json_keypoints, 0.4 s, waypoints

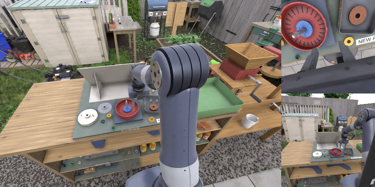R 499 42 135, 0 0 -100, 0 -100 0, 52. Base. Camera 21 136 690, 70 -15 -70, -22 -98 0
{"arm": {"points": [498.2, 41.6, 254.6, 498.7, 78.2, 134.8, 498.8, 5.9, 134.5]}, "base": [0.0, 0.0, 0.000]}

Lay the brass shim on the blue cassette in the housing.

{"arm": {"points": [447.4, -29.2, 190.1, 448.2, 7.3, 70.2, 447.7, -65.0, 70.0]}, "base": [0.0, -0.2, 0.000]}
